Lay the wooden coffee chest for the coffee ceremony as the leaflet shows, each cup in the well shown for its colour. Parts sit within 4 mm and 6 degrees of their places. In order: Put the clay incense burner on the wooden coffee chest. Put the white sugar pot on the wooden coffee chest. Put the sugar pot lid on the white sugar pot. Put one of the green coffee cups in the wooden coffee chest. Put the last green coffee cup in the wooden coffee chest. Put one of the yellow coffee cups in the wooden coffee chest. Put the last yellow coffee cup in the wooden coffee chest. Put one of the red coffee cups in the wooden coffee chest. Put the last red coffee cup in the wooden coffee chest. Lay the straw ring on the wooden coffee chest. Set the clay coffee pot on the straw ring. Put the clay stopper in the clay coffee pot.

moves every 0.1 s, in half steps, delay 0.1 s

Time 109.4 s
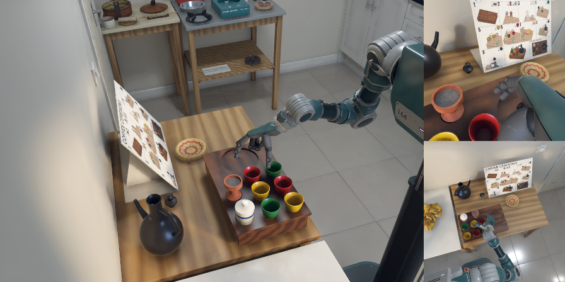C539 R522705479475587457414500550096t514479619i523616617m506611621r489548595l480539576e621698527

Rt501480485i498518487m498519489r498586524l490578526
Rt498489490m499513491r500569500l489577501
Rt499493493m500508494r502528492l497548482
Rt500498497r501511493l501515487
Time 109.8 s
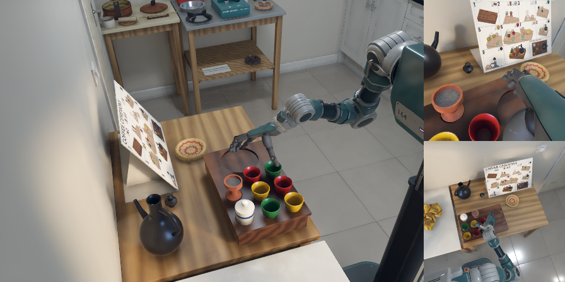C539 R522705479475587457414500550096t514464607i521629607m504629609r488625608l469619591e621698527

R500498500502500500500m500503498l502505495
R490500510504502498500l501504495
R478502524504506496500l499504495
R462504540506510494500
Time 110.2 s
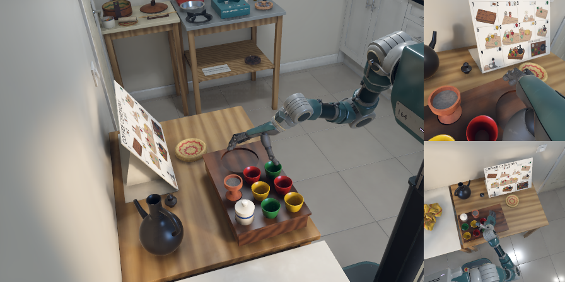C539 R519705481475588459415501552096t515464606i521629607m504630608r488631604l471621588e618698527

R449506555510514492500
R439508565512518490500
R433510571512520490500
R433512573512518490500e438484511
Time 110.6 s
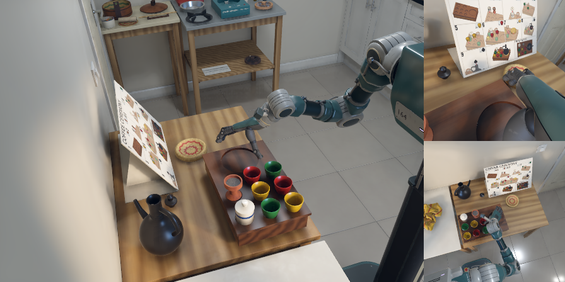C539 R505708498478593469423502564096t515464606i521629607m504630608r488631604l470624585e607696528

R433514573514518490500e438480511
R433514573514520490500e436482505
R433516571514520490500e436482501
R435518571514518490500
